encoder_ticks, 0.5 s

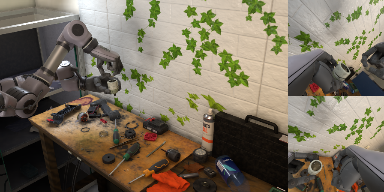R joints 59 -14 72 -39 -98 29, 676 -235 1019, 3 -10 -99, 80 -60 8, 1, tips 15 34 109, 22 56 110, 5 45 63, -12 43 56, -28 40 51. L joints 56 -22 40 65 -44 7, 710 -193 946, -11 -99 -13, -99 12 -8, 33, tips 15 -21 124, 23 -72 125, 5 -65 125, -12 -43 56, -28 -40 51. Torso joints 328. Base. Camera -29 -1119 1462, 64 64 -43, 70 -71 -3
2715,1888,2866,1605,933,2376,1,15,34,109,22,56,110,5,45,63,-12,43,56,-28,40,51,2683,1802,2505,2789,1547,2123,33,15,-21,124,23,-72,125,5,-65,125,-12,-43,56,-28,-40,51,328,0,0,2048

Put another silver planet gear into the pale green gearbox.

2813,1866,2604,1513,958,2643,0,17,42,105,22,49,107,5,45,63,-12,43,56,-27,40,51,2683,1802,2506,2788,1546,2124,18,21,-64,106,21,-51,119,5,-47,117,-12,-43,56,-28,-41,51,328,0,0,2048
